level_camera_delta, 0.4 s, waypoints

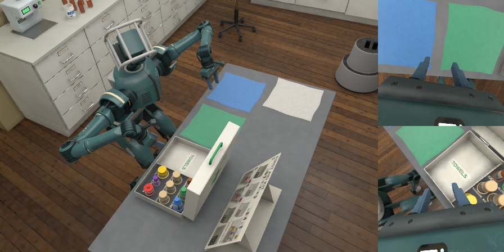R -237 1177 980, 48 82 32, 55 0 -84, 53. L 51 1178 1372, 21 96 -15, -59 0 -81, 53. Base. Camera 1343, -6 74 67, 100 8 0

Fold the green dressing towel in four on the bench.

R500500500 L500500500 B480539509
